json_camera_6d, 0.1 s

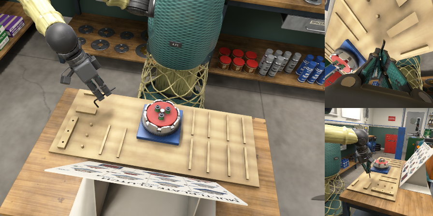R -213 -54 862, 35 65 67, -46 -51 73, 4. Camera 752, 8 -62 -78
{"arm": {"position": [-0.213, -0.054, 0.862], "rotation": [-0.818, 0.563, -0.116, -0.455, -0.511, 0.729], "gripper": 0.004}}

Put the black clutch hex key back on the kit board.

{"arm": {"position": [-0.234, -0.056, 0.872], "rotation": [-0.567, 0.742, -0.357, -0.717, -0.232, 0.657], "gripper": 0.000}}
